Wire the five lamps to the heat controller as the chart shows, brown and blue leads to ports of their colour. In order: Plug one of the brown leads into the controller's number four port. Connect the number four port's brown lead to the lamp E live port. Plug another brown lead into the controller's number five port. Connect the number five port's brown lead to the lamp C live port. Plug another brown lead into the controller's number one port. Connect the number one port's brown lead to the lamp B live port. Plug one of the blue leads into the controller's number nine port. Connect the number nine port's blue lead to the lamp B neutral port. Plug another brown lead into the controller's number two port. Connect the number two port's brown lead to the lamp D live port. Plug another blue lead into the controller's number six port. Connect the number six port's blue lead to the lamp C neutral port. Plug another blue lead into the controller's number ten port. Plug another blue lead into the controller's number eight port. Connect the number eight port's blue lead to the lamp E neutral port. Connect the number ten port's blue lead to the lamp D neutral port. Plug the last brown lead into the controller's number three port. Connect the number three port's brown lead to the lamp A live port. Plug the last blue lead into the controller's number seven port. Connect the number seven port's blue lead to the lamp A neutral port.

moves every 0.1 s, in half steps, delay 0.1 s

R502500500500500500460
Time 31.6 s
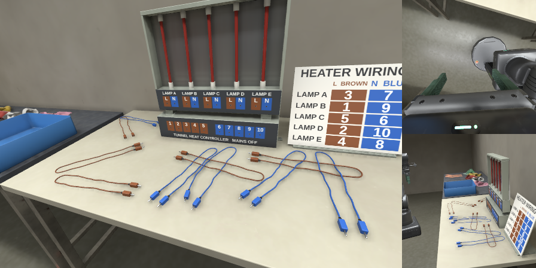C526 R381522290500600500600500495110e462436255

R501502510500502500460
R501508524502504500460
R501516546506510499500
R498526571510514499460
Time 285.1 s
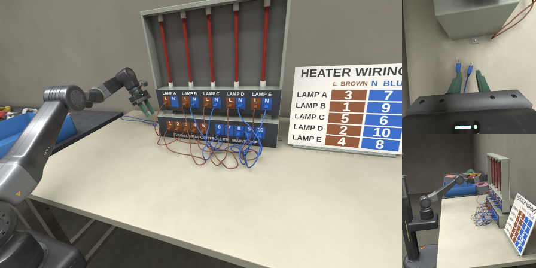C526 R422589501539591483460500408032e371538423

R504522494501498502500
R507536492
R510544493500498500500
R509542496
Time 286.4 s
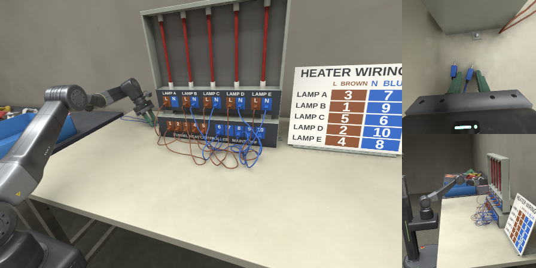C526 R425603500539591484461500408032e373537423

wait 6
R501500497
hold
hold
R501490497
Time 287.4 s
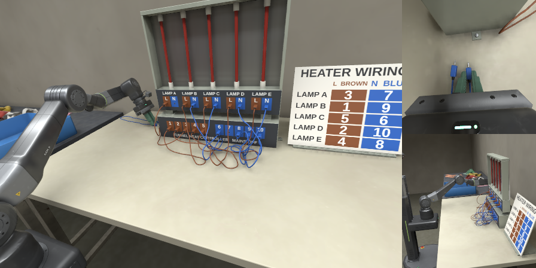C526 R425603500539591484461500408012e373537423

R501478497
R501456497
R501438497500498500500
R498424492500496500500
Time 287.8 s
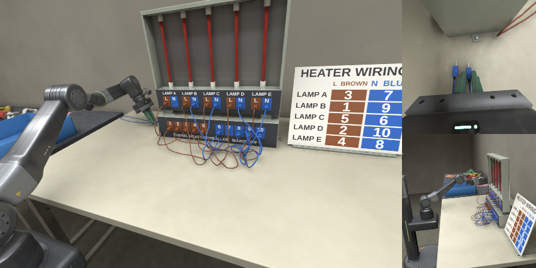C526 R425598500539591484461500408012e373536422

R497422479500494500500
R491436458500488500500
R487452435500484500500
R482468411500478500500
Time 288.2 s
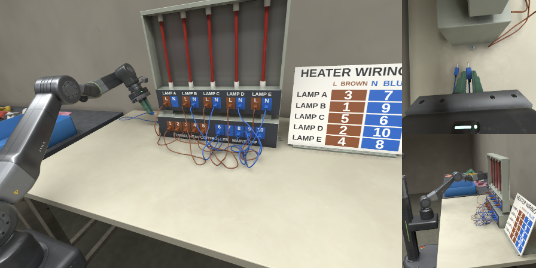C526 R424581493540591487469500405012e371519411

R478484395500474500500
R476490385500472500500
R475492379500472500500
R473492375498472501500
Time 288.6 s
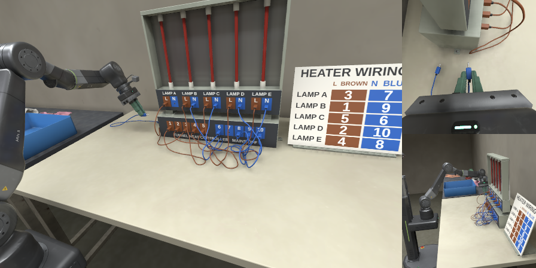C526 R419578470542590496489501401012e366494386

R473494375498470501500
R473494375498470501500
R476492376498470501500
R491492384500470500500
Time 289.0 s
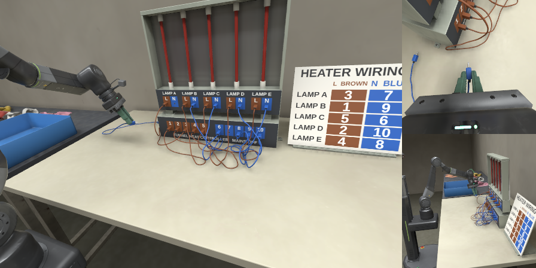C526 R413576443542590506512501401012e362481358

R510494395499472498500
R540496412497472499500
R570496429498470501500
R595496443500470500500
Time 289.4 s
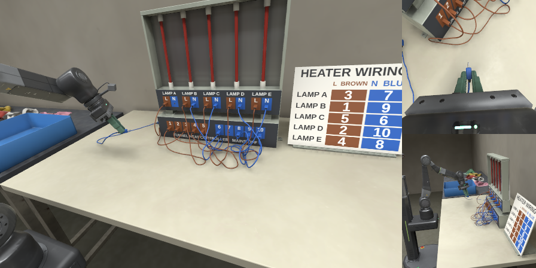C526 R416575423541590514532500405012e361477342

R610494451499470498500
R617496457499472498500
R620496458499472498500
R620494458499470498500
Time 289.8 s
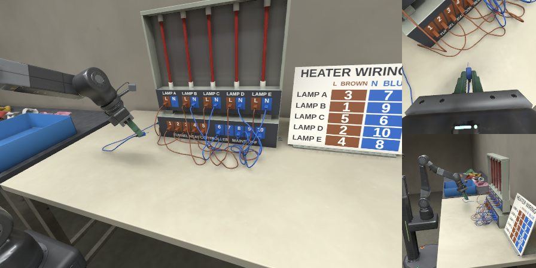C526 R443575410535590524555501417012e366477339

R620492458499470498500
R620492460500470500500
R620490462500470500500
R618494468499470498500
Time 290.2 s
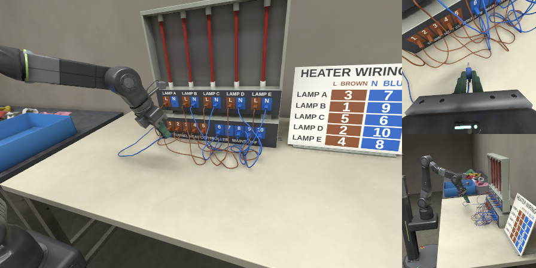C526 R466573402530590531571501430012e376479343

R615502476501470497500
R614516492501470497500
R607528506499470498500
R592534520500474500500
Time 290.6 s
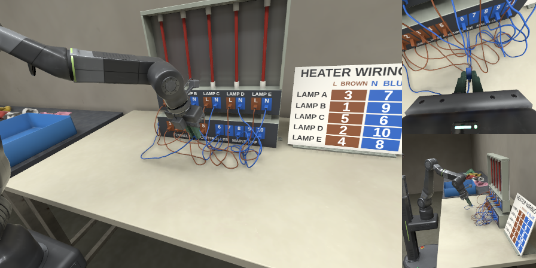C526 R492574397522590538586501449012e397486348

R576534532502480499500
R550528534501486497500
R529520528501492497500
R513510523
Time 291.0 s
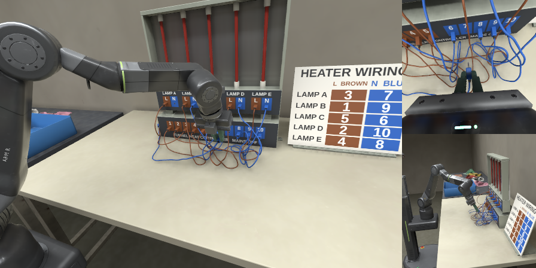C526 R510582403515590541593501463012e416498355

R505506515
R503500510500500500500
R500500504
hold
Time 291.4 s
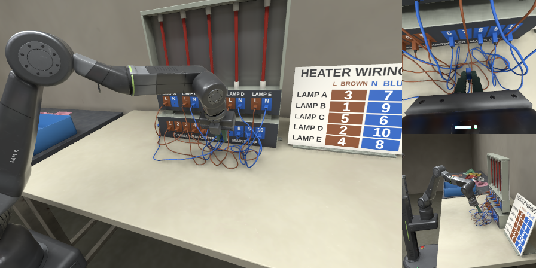C526 R512584407515590541594500465012e418501357

hold
R497498499
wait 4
R497496499
R496496500
hold
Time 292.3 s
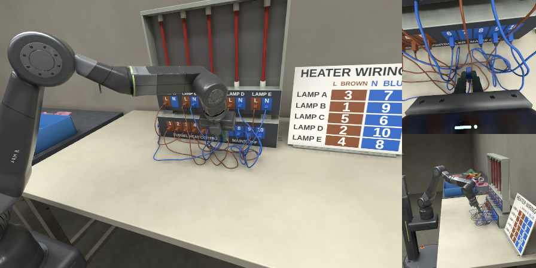C526 R512584407515590541594500465012e419501358

hold
hold
R488500508500498500500
R481502520
R490512534
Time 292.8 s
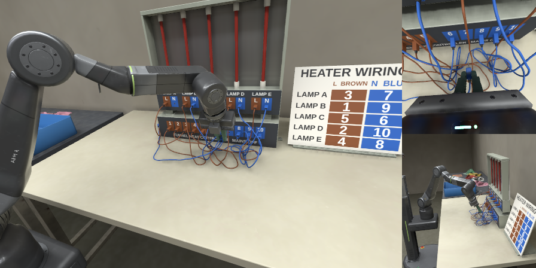C526 R511584409515590541594500465012e417500358

R505522542
R514528547
R516522548
R515512550
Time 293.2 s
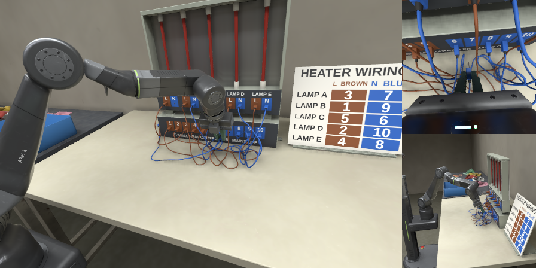C526 R512590419515590541594501465012e422506365

R515502546
R515498526
R517496503
R514496493
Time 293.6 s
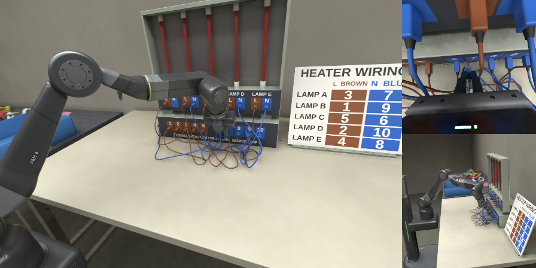C526 R516591427515590541594500465012e424511369

R511496495
R504498500
R502498504
R501498506
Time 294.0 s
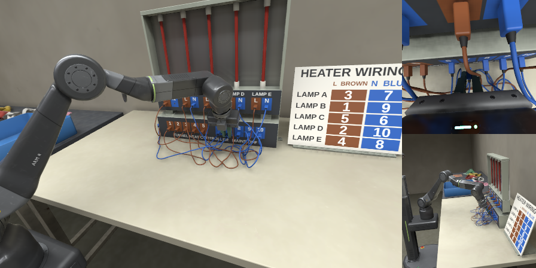C526 R519591426515590541594500465012e426513369

R501498511
R503498516
R505498520
R506498522
